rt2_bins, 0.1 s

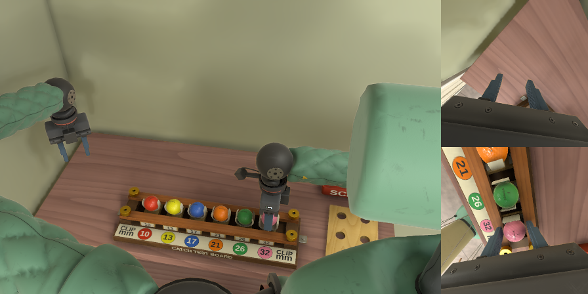R 607 56 73, 0 0 -100, 97 -26 0, 50. L 827 587 140, 0 0 -100, 33 -94 0, 50. Base. Camera -149 223 1022, 74 -4 -67, -6 -100 -1

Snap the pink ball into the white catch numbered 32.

0 128 127 138 128 128 128 140 128 128 128 128 128 128 139 128 128 128
